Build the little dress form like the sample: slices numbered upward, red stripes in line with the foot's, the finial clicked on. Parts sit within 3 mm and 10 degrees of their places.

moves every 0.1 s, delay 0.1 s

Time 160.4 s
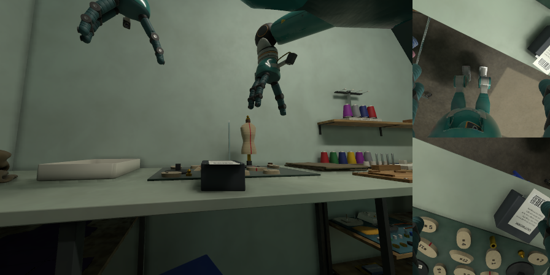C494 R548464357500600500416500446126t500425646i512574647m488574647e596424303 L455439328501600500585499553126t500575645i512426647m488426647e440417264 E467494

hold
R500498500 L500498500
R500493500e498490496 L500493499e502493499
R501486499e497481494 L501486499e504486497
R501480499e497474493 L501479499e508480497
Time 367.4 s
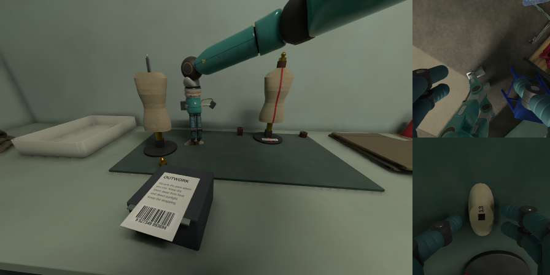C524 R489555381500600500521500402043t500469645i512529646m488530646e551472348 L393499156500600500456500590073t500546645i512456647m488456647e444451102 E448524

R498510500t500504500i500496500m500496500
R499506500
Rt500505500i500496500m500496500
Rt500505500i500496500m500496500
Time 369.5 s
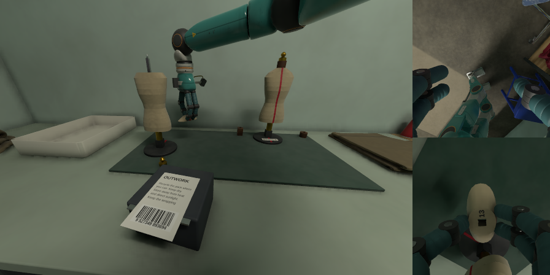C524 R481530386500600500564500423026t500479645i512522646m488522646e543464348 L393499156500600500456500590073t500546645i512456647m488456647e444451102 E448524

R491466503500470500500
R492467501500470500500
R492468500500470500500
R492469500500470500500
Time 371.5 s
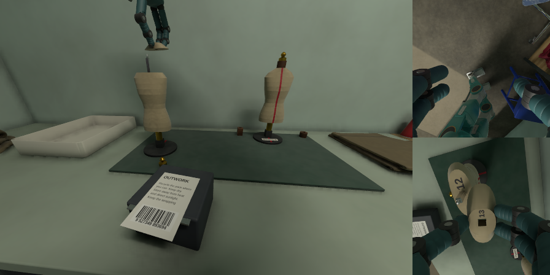C524 R461478372500600500523500597026t500479645i512522646m488522646e522445340 L393499156500600500456500590073t500546645i512456647m488456647e444451102 E448524

R492502491499491500500
hold
hold
hold
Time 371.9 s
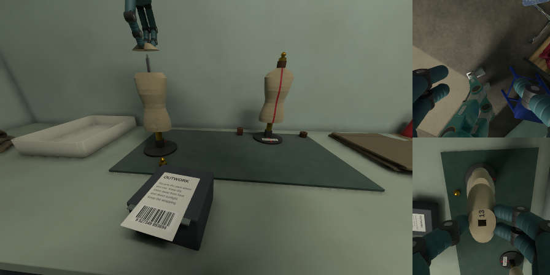C524 R458479369500600500511500599026t500479645i512522646m488522646e521445339 L393499156500600500456500590073t500546645i512456647m488456647e444451102 E448524

R501505500501500501500
R501509500
R501510500501499501500
R500509500
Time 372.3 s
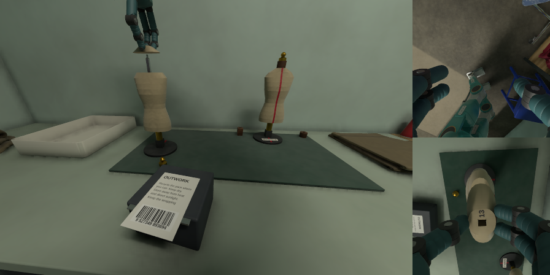C524 R458481369499600501511499599026t500479645i512522646m488522646e523446340 L393499156500600500456500590073t500546645i512456647m488456647e444451102 E448524

R500508500
R500508500
R500509500
R500510500
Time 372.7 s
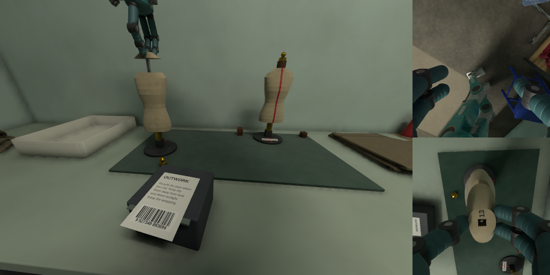C524 R458485369499600501510499599026t500479645i512522646m488522646e524448341 L393499156500600500456500590073t500546645i512456647m488456647e444451102 E448524

R500510500
R500510500
R500510500
R500511500
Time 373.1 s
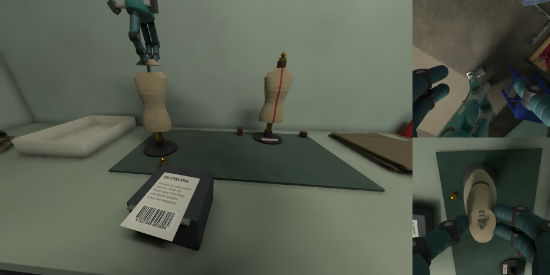C524 R458489369499600501510499599026t500479645i512522646m488522646e525450342 L393499156500600500456500590073t500546645i512456647m488456647e444451102 E448524

R500510500
R500509500t500510497i500491498m500492498
R500505500t500503499i500497499m500497499
R500502500t500499500i500501500m500501500
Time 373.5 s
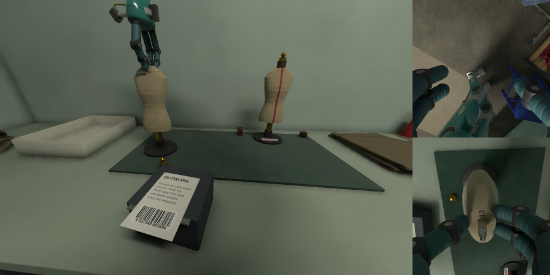C524 R458493369499600501511499599026t500479645i512522646m488522646e526452343 L393499156500600500456500590073t500546645i512456647m488456647e444451102 E448524

Rt500498500i500502500m500502500
Rt500497500i500503500m500503500
R500501500t500496500i500504500m500504500
Rt500489500i500509500m500509500
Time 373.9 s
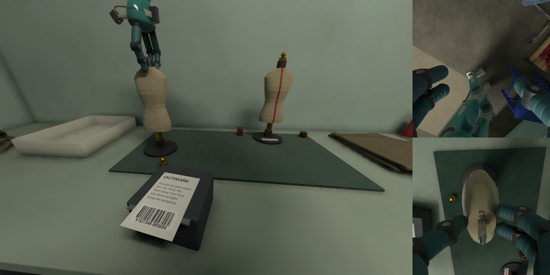C524 R458493369499600501510499599033t500475645i512525646m488525646e526452343 L393499156500600500456500590073t500546645i512456647m488456647e444451102 E448524

Rt500491500i500507500
hold
Ri500502500
hold
